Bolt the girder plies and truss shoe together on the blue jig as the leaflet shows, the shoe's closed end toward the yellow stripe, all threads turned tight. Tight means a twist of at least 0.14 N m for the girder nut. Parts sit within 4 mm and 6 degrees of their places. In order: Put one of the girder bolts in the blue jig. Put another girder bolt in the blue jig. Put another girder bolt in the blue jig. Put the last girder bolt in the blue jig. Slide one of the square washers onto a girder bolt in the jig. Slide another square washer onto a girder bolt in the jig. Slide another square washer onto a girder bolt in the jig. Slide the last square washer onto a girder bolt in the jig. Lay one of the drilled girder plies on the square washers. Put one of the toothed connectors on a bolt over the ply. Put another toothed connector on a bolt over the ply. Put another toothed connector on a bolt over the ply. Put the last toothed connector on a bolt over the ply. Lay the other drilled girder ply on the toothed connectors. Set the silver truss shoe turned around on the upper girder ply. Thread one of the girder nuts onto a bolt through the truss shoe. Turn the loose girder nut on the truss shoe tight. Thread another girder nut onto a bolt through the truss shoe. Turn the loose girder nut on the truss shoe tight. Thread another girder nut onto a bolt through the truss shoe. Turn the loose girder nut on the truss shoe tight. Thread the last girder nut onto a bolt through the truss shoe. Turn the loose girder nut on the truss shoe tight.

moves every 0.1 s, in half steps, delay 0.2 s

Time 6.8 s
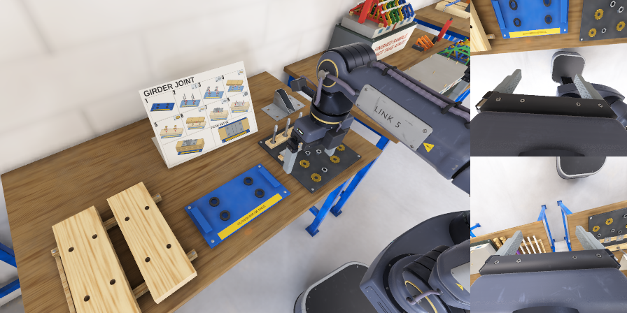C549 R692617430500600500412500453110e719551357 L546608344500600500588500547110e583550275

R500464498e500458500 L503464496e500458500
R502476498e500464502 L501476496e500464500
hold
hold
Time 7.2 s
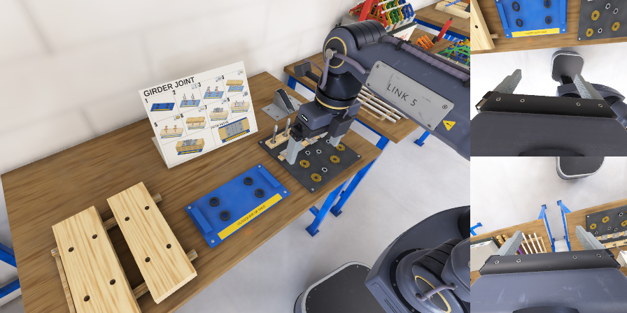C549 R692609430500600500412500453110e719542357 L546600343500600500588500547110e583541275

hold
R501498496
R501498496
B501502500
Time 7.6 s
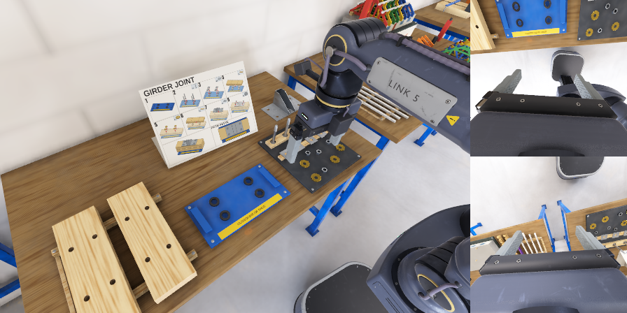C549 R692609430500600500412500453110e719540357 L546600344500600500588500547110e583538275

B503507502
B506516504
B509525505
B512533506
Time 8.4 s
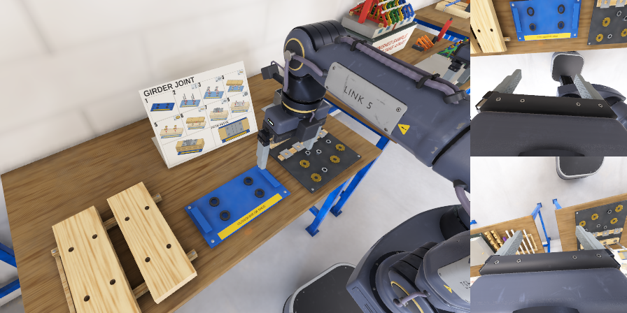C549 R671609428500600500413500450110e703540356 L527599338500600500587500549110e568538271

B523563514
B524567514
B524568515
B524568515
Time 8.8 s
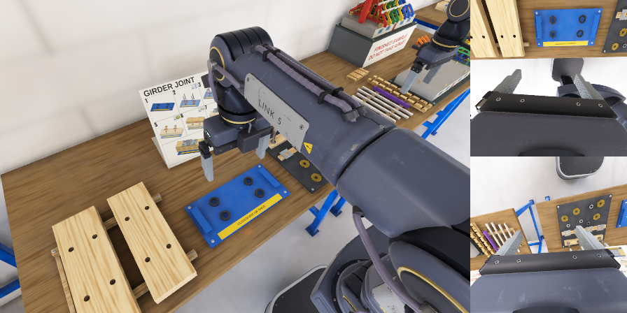C549 R640609425500600500415500447110e676540354 L500599329500600500585500553110e544538264

B525568515
B525568514
B523564513
B522561513
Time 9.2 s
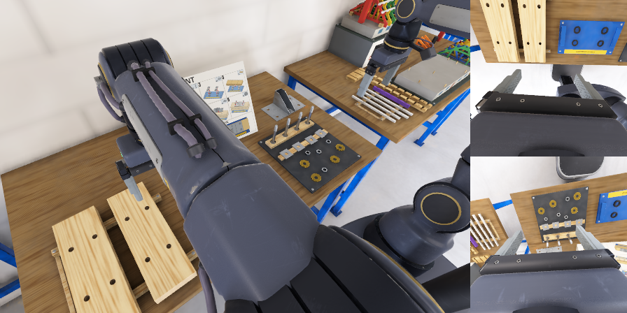C549 R604608419500600500417500444110e643540350 L468600318500600500583500556110e516538254

B520555512
B518548511
B516543509
B513535507
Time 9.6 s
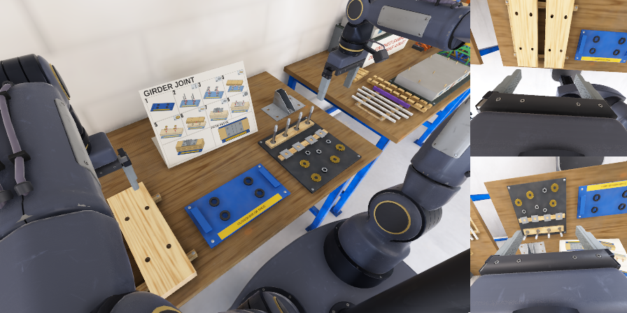C549 R574608412500600500419500441110e615540345 L441600306500600500581500559110e491538245

B510527506
B507520504
B504511502
hold
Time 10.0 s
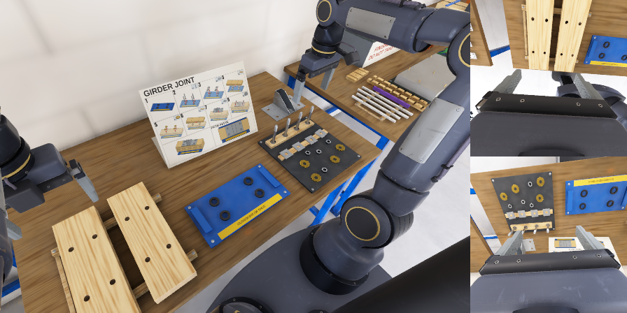C549 R557608408500600500421500439110e597540342 L427600300500600500579500561110e476538238

hold
hold
hold
hold
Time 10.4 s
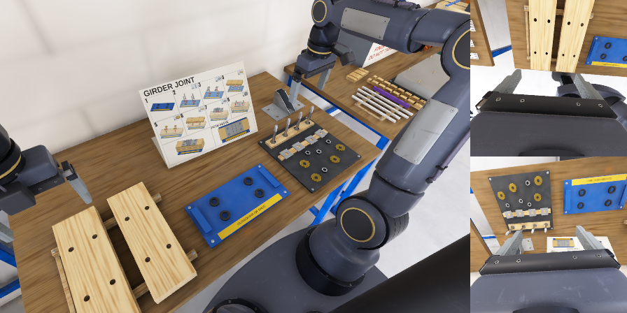C549 R555609408500600500421500439110e594540341 L426599299500600500579500561110e473538237

R499510504500500500460 L502506500498492500460
R496524510500500500460 L504514503498480500460
R490546523500500500460 L505528507494462499460
R485566534 L505542507492444499460
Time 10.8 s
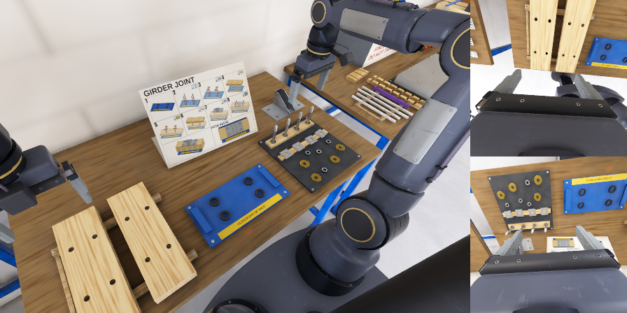C549 R555610409500600500421500439110e594540341 L425600299500600499577500564110e473538238

R481586544 L506552511490430500460
R478596549502500500460 L506556511488424500462
R478600551502500500460 L508558511488422500500
R478602551502500500463 L508558511488422498500
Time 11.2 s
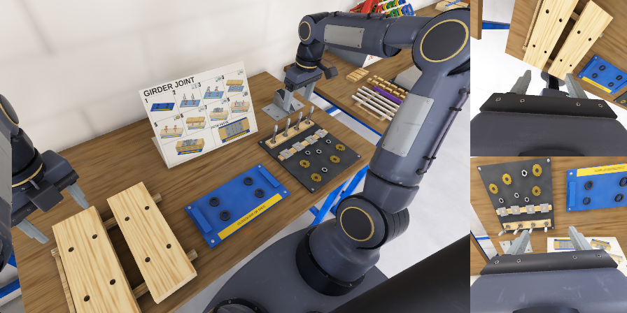C549 R551625417500600499421500439074e589542350 L426610302502600493544505590070e470539242

R478598549 L508556513488422498500
R478594547 L508558513488422500500
R482578538 L508556513490424500500
R487566528 L510558514490420496500
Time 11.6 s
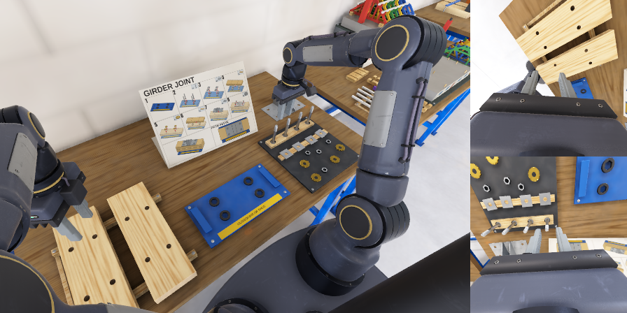C549 R546646427501600500421500439030e580550365 L428622305509599487490514598042e465540250

R494542515 L510556516493422493500
R497526506 L509556518498422490500
R500510502 L511556518500422488500
L511558518500420488500
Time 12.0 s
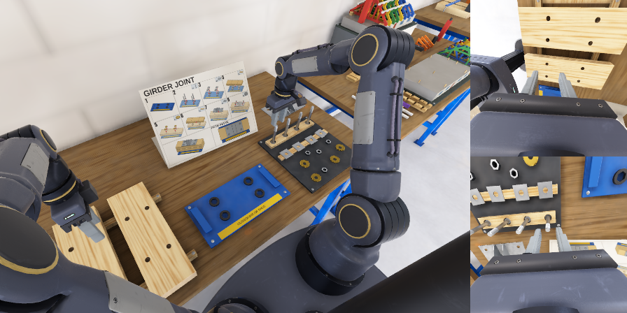C549 R544659433500600500421500439030e575558374 L429634309520597488440522577042e460542258

L509558520500424488500
L507556521500424490500
L507556521500422488500
L505556519500422488500
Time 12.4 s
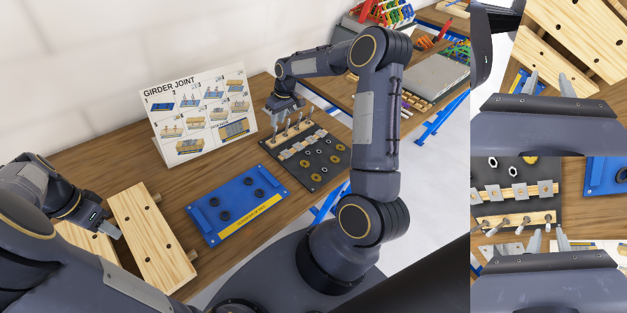C549 R544660433500600500421500439030e575559375 L431647313532595502410529532042e456545263

L503558517502422488500
L504554515504426490500
L500548512503434492500
L501540508503446494500
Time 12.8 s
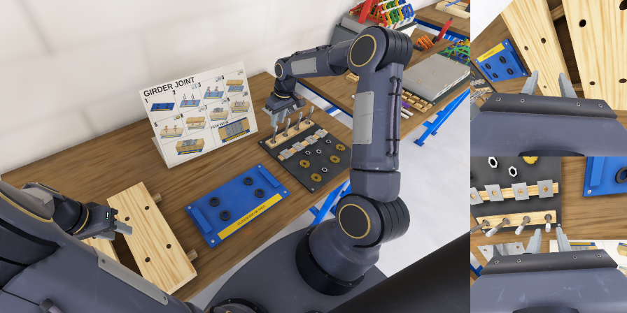C549 R544660433500600500421500439030e575559374 L432659317533592521410537479042e452548267

R500500498 L499526504503462496500
L500514500502478498500
L500506500502490498500
hold
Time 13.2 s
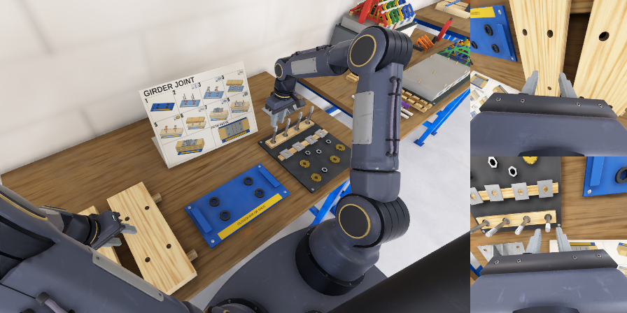C549 R544660433500600500421500439030e575559374 L432667319527590533424541450042e450550268

hold
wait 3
R503496496 L503498496
hold
hold
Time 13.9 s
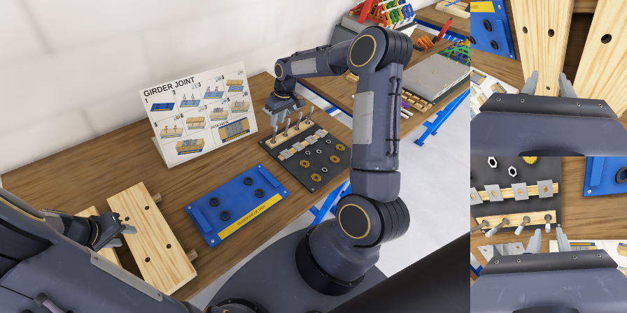C549 R544660433500600500421500439030e575559375 L432667319527590535425542448042e449550268

hold
R502514500
R502530502
R502546502
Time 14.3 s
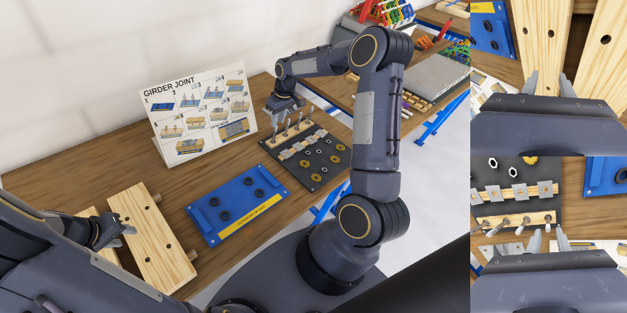C549 R544660433500600500421500439030e575558374 L432667319527590535425542448042e449550268

R500552500
R501546496
R501530496
R502514498
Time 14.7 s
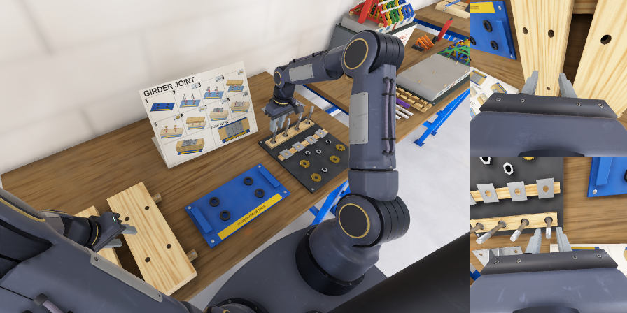C549 R544668434500600500421500439030e573562378 L432667319527590535425542448042e449550268

hold
hold
hold
R500498498500498502470
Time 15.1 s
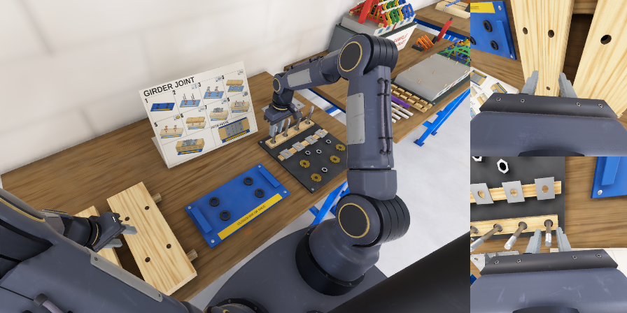C549 R544673433500600500421500439030e573564379 L432667319527590535425542449042e449550268

hold
R500498498500500500500
hold
L500498498
hold
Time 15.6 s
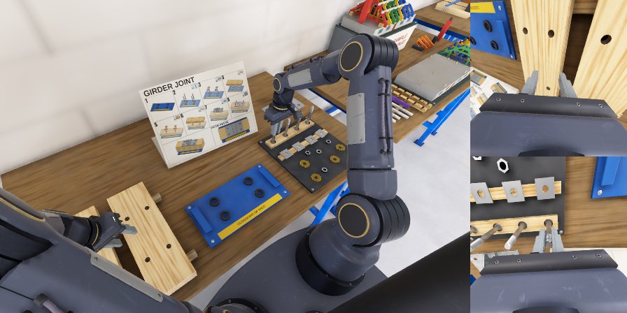C549 R544673433500600500421500439011e573564380 L432667319527590535425542448042e449550268

R502492498
R502478498
R494458487
R483440467
R467446436
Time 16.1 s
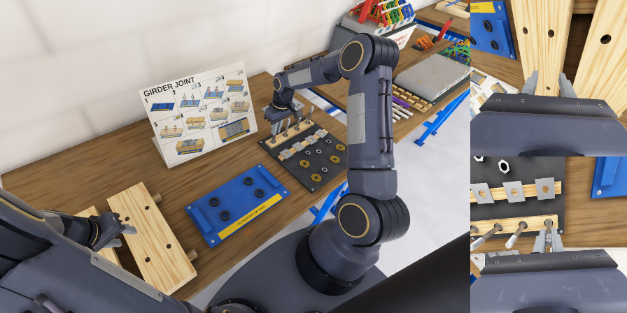C549 R544671433500600500421500439011e573564379 L432667319527590535425542448042e449550268

R452472407
R440496389
R439502383
R439502383
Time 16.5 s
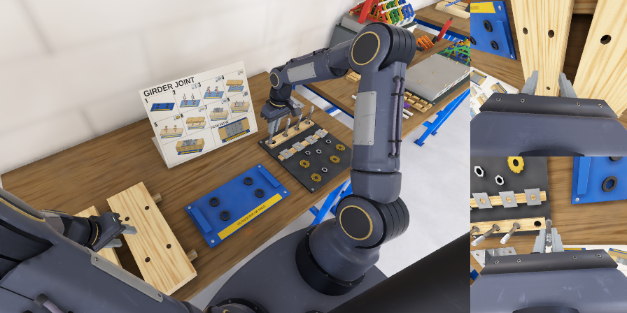C549 R538662422500600501421500439011e573555370 L432667319527590535425542448042e449550268

R439500383
R439502383
R441502385
R439502385
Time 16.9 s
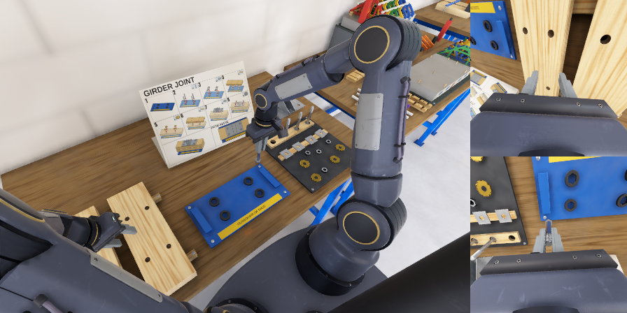C549 R524663397500600501421500439011e568549362 L432667319527590535425542448042e449550268

R439502383
R441502384
R441502385
R445506396
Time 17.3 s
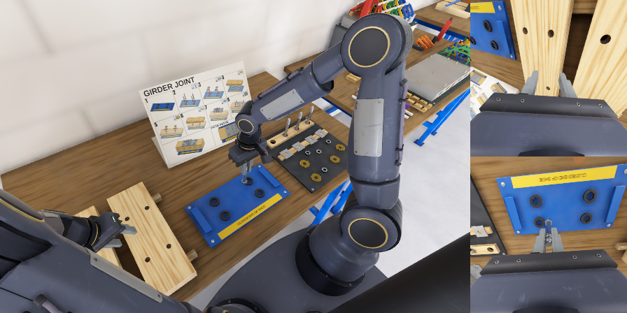C549 R512664374500600501421500439011e560546354 L432667319527590535425542448042e449550268

R457512412
R469516437
R483516465
R492514485
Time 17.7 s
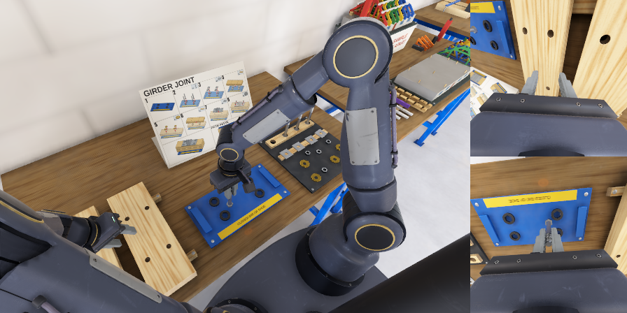C549 R500665352500600501421501439011e549545347 L432667319527590535425542449042e449550268

R499508496500502500500
hold
hold
hold
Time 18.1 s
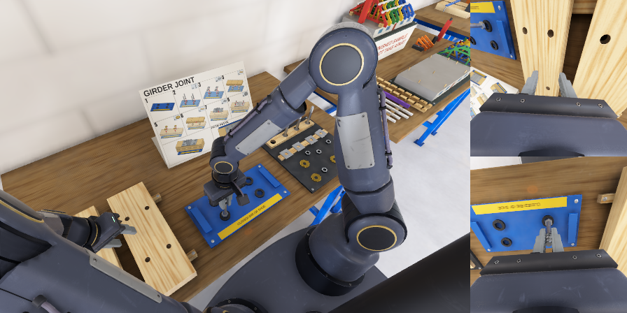C549 R498668347500600500421500439011e544546345 L432667319527590535425542449042e449550268

hold
hold
hold
R504498501
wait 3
R502506500
R502512500
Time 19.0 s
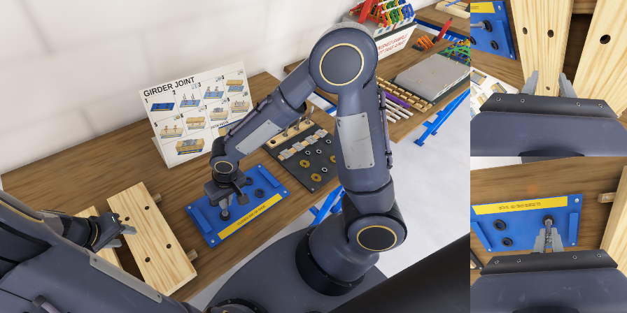C549 R498668348500600500421500439011e544546345 L432667319527590535425542449042e449550268

R502516500
R502514500500500502500
R502512500
R502510498
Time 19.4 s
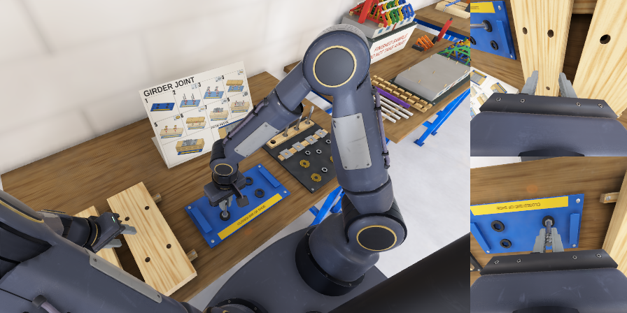C549 R498671348500600500421500439011e542547345 L432667319527590535425542449042e449550268

R502506498
hold
hold
R502502498500500500519
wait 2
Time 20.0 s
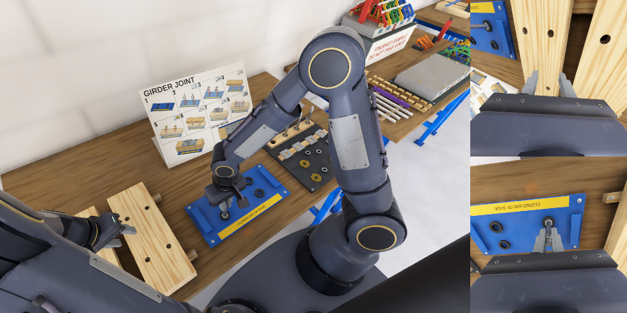C549 R498673348500600501421500439011e541548346 L432667319527590535425542449042e449550268

hold
hold
hold
hold
hold
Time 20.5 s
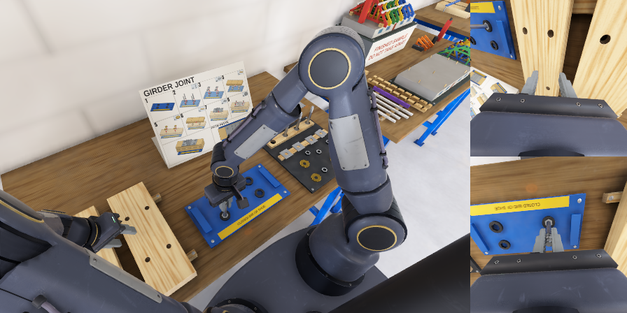C549 R498673348500600501421500439011e541548345 L432667319527590535425542449042e449550268

hold
hold
R502490500
R502474500
R504448503
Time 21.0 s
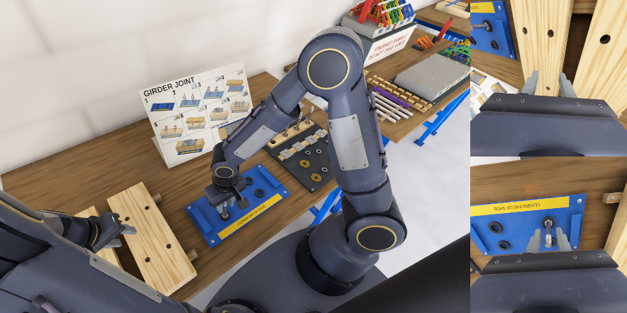C549 R498673348500600501421500439030e540548346 L432667319527590535425542449042e449550268

R509418507
R525418534
R549452574
R568484606
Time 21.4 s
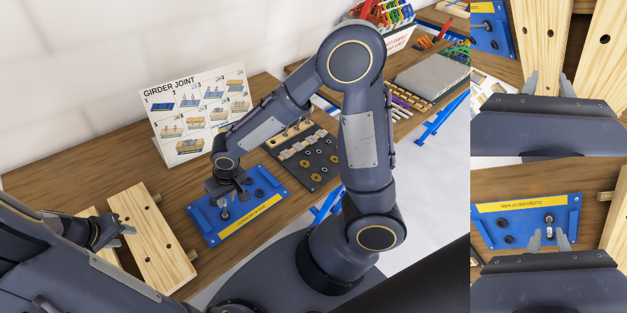C549 R498663349500600501421500439030e549544344 L432667319527590535425542449042e449550268

R574496619
R575498615
R577498617
R577500615
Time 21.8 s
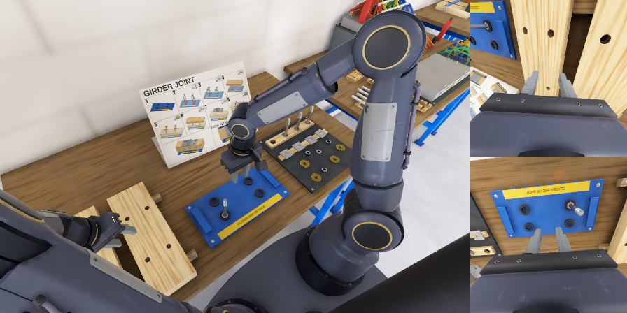C549 R510657368500600500421500439030e563542350 L432667319527590535425542449042e449550268

R575500617
R575500617
R573500615
R573500613
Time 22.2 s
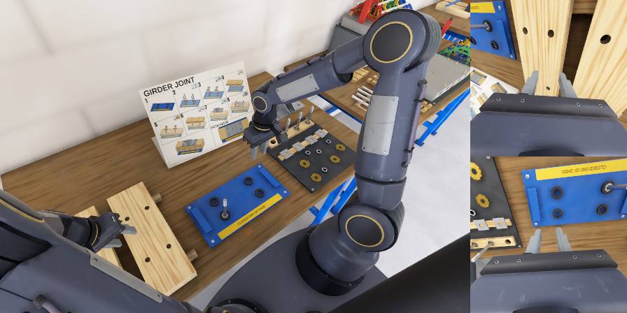C549 R525657392500600500421500439030e571545356 L432667319527590535425542449042e449550268

R571498612
R573500613
R573502615500498500500
R567506604
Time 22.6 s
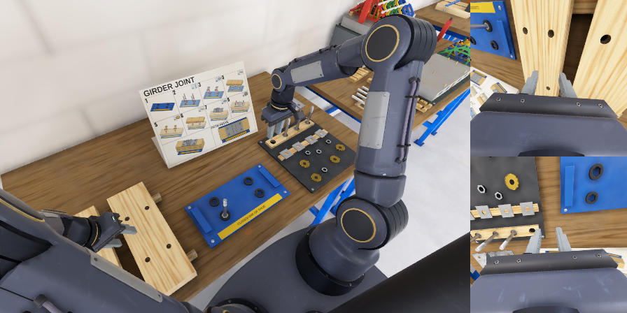C549 R540657417500600500421500439030e575550365 L432667319527590535425542449042e449550268

R557508588
R542510565
R526512539
R514510516
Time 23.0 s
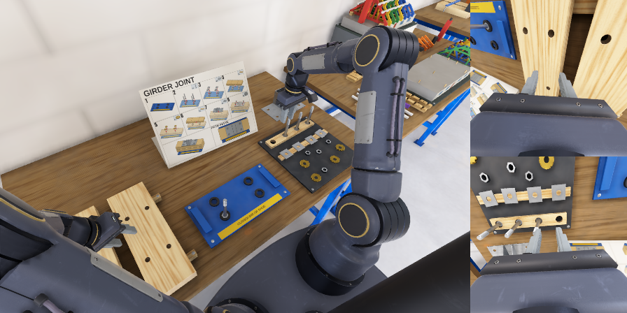C549 R554658439500600499421499438030e577559375 L432667319527590535425542448042e449550268

R505506505
hold
hold
R500498498
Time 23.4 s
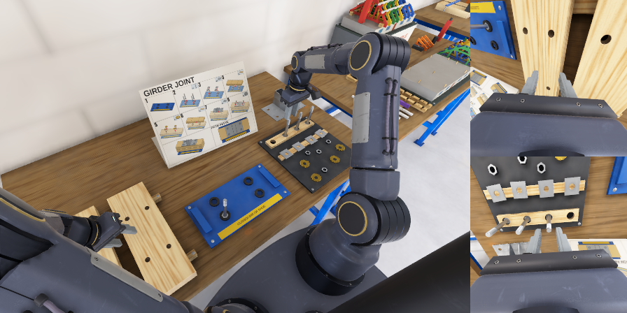C549 R558660444500600500421499438030e578563379 L432667319527590535425542449042e449550268

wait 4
R499498496
hold
hold
hold
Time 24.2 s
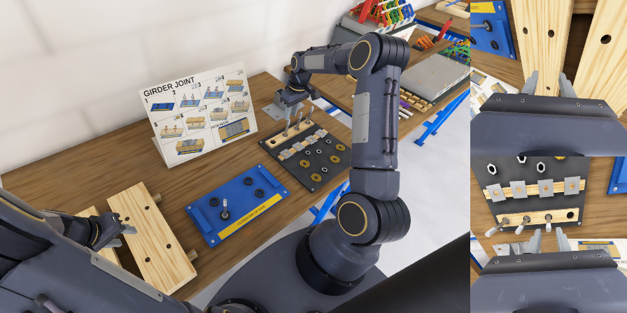C549 R558660444500600500421500439030e578563379 L432667319527590535425542448042e449550268

R500512500
R502526500
R502544500
R500552498
R500544498
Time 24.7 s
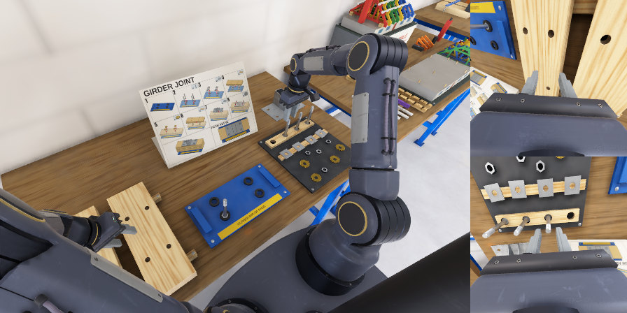C549 R558663445500600500421500439030e577564380 L432667319527590535425542448042e449550268

R503528496
R502512498
R500504498
hold
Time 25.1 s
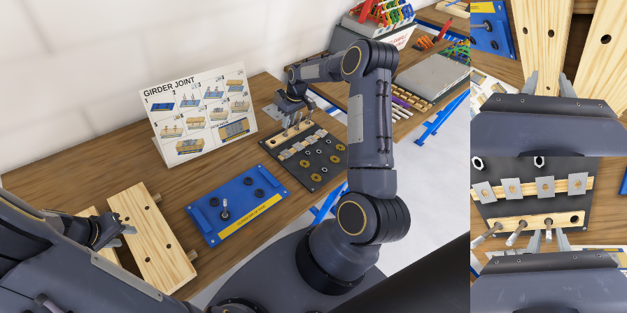C549 R558672445500600500421500439030e576568383 L432667319527590535425542448042e449550268

hold
hold
R500498498500500500470
hold
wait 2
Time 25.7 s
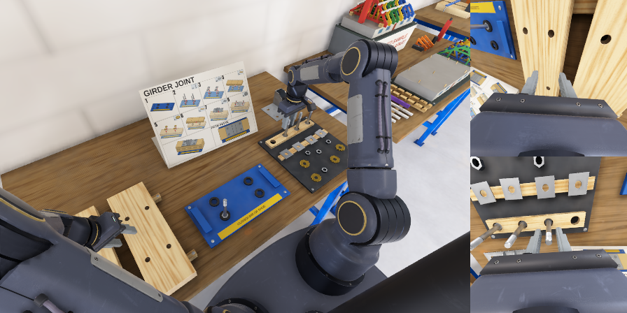C549 R558673445500600500421500439030e576569383 L432667319527590535425542448042e449550268

hold
hold
R500490498
R500478498
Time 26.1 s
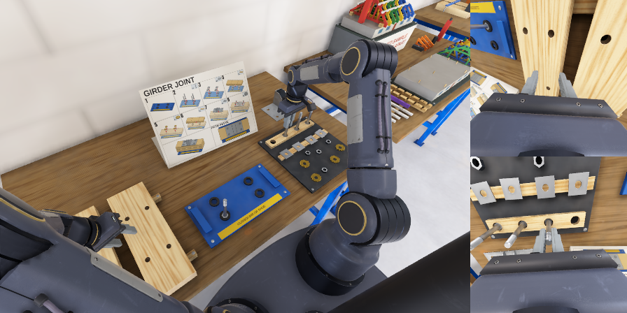C549 R558673445500600500421500439011e576569383 L432667319527590535425542448042e449550268

R494458489
R480442473
R460446447
R435472421
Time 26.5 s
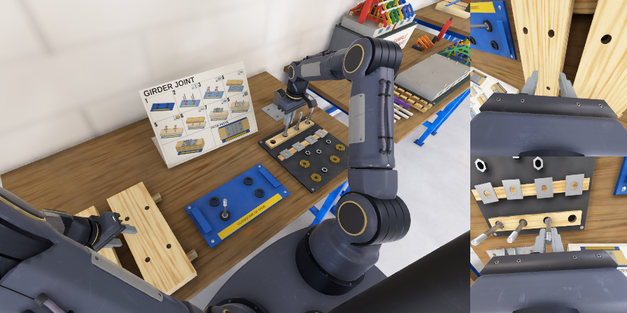C549 R557667443500600500421500439011e577566381 L432667319527590534425542448042e449550268

R422494405e481464465
R417500400
R418500400
R419502398
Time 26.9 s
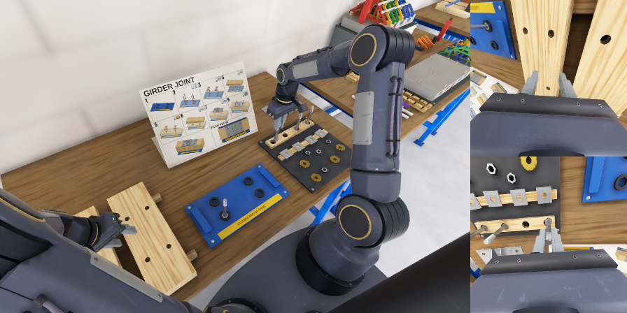C549 R543662427500600500421500439011e574557373 L432667319527590534425542448042e449550268

R418500400
R418500400
R418502400
R420502400
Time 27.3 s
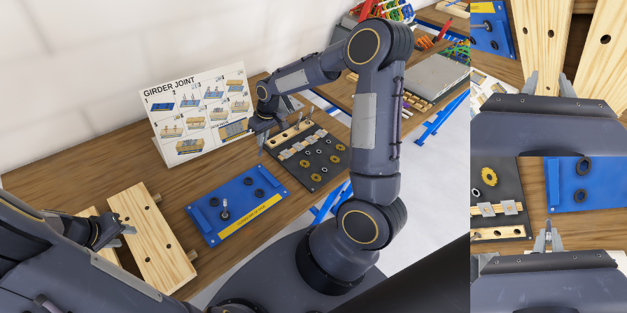C549 R526663406500600500421500439011e568551366 L432667319527590535425542448042e449550268

R420500402
R418500402
R420502402
R422502403
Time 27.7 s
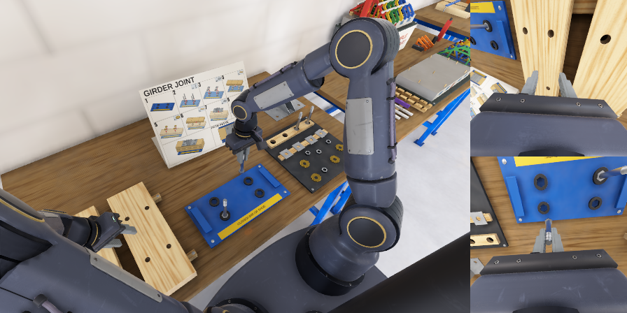C549 R508663386500600500421500439011e558549359 L432667319527590535425542449042e449550268

R429506410
R439510426
R459516449
R476518470
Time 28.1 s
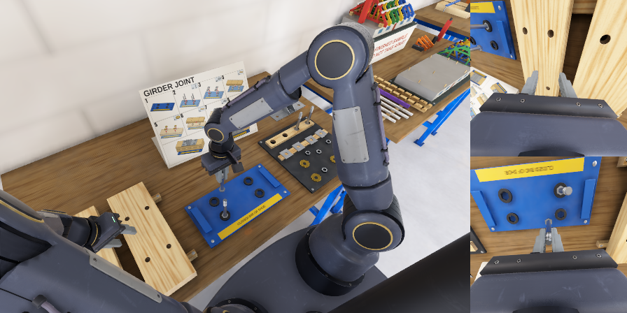C549 R493665367500600500421500439011e546549352 L432667319527590535425542449042e449550268

R492512489
R501506496
R502500498
hold
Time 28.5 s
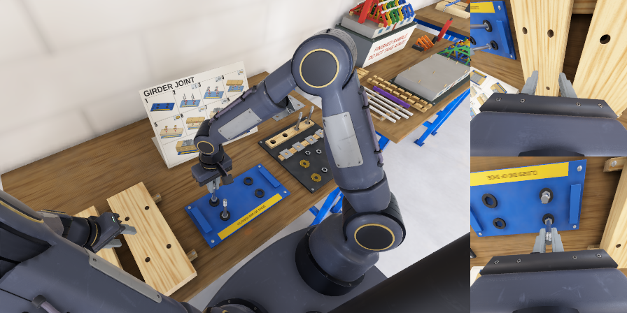C549 R488668361500600500421500439011e540551350 L432667319527590535425542449042e449550268

hold
hold
hold
R504498503
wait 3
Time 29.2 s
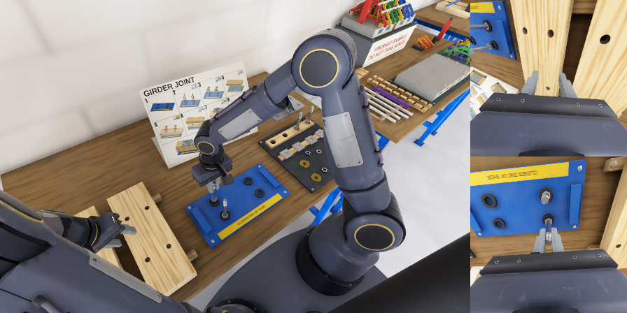C549 R488668361500600500421500439011e540551350 L432667319527590535425542449042e449550268

R502506498
R502514498500498500500
R502518498
R502516498
R502512500
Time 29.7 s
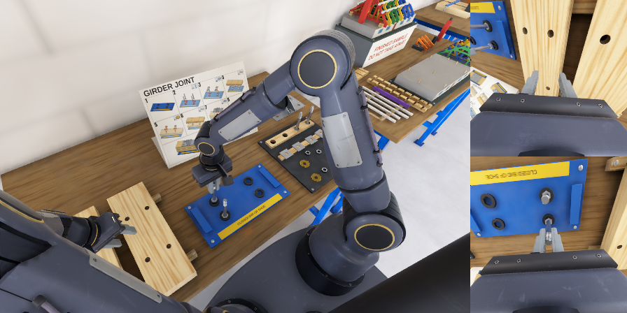C549 R488670361500600500421500438011e539552350 L432667319527590535425542449042e449550268

R502510498
hold
hold
R502502498500500500519
